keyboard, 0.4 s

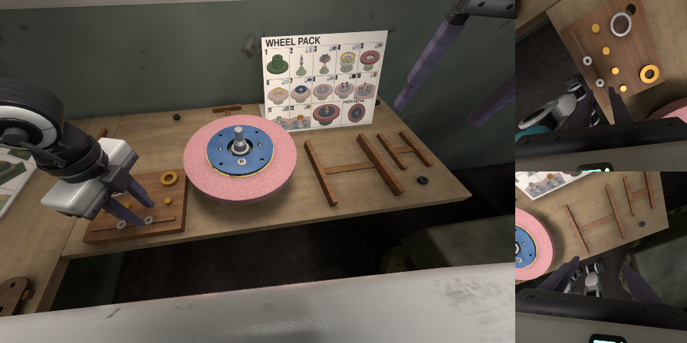R 290 180 255, 0 100 0, 93 0 -36, 96. L -259 388 169, 1 100 -1, 17 0 99, 34. Base. Head -5 54. Camera 481, 0 81 59, 100 0 0

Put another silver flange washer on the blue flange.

L> a10 f14 q3
